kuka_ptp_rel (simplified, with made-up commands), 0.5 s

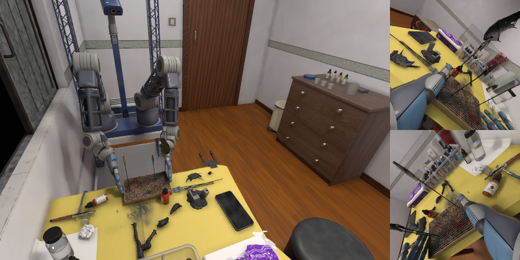R joints -3 33 -5 121 129 46 -43, 750 -8 798, 34 93 -15, 75 -37 -55, 25, tips 47 87 62, 22 121 82, 4 129 86, -15 121 82. L joints 24 38 16 126 139 55 -74, 748 85 793, 45 -89 -9, -82 -46 34, 23, tips 46 -87 62, 22 -118 85, 3 -129 86, -15 -122 82. Torso joints 326. Camera 1423 1 1393, -79 31 -52, 33 94 4

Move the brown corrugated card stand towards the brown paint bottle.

R: PTP_REL {A1 -0.10, A2 0.67, A3 -0.05, A4 0.11, A5 0.66, A6 0.51, A7 -0.79}
R: GRIP(22.9)
R: SET_ring({ring_x -0.4, ring_y -1.2, ring_z 0.3})
L: PTP_REL {A1 -0.17, A2 0.76, A3 -0.20, A4 -0.09, A5 0.18, A6 0.50, A7 -0.55}
